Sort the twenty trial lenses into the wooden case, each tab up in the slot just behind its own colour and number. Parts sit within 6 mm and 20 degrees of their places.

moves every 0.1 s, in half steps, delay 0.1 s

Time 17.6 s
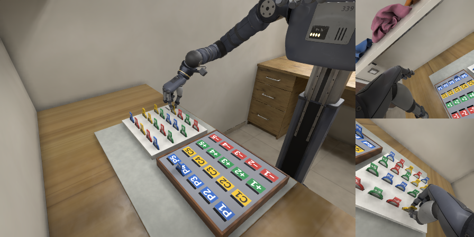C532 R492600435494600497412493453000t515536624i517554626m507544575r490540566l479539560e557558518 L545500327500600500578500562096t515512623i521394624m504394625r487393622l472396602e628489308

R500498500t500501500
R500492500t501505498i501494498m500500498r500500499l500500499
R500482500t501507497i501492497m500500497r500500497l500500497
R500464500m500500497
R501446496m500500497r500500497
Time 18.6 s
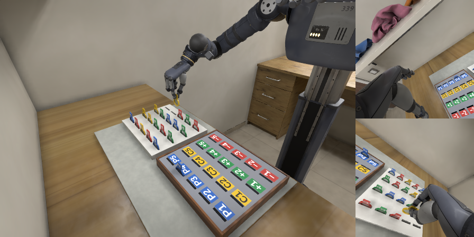C532 R498582420494600497412493453000t515537624i517552626m507544567r490541559l479540554e547560506 L545500327500600500578500562096t515512623i521394624m504394625r487393622l472396602e628489308

R536496400m500500497l500501498
R536498402
R536500402r500501499
R538500400
R536500400
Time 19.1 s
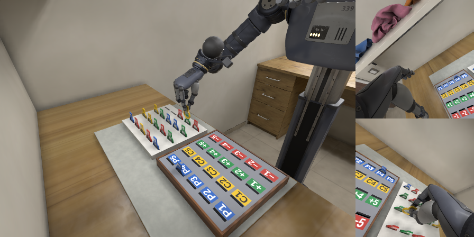C532 R508582393495600497412494453000t515537624i517552626m507544565r490542557l479541552e544569478 L545500327500600500578500562096t515512623i521394624m504394625r487393622l472396602e628489308

R536500402
R536500402
R536500402e506496407
R536500402e509490408
R536500402e515488409
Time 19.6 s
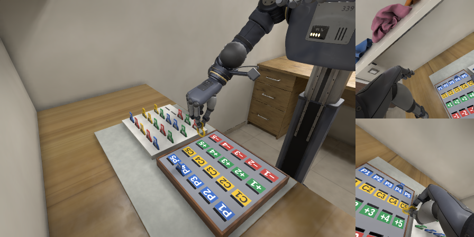C532 R517582365495600497412494453000t515537624i517552626m507544565r490542557l479541552e545570451 L545500327500600500578500562096t515512623i521394624m504394625r487393622l472396602e628489308

R536498402
R536498402
R536500402
R536500402e525468417
R536502404e510452422
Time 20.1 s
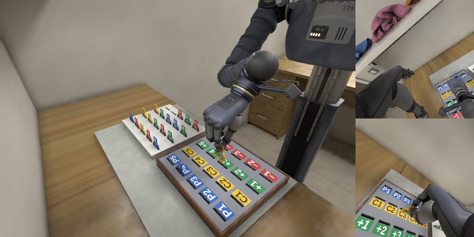C532 R527582338495600497412494453000t515537624i517552626m507544565r490542557l479541552e552563427 L545500327500600500578500562096t515512623i521394624m504394625r487393622l472396602e628489308

R532512413500500500500e500446434
R527524429e499452449
R515534456e498470472
R506540480e494484491
R501532496e492494502
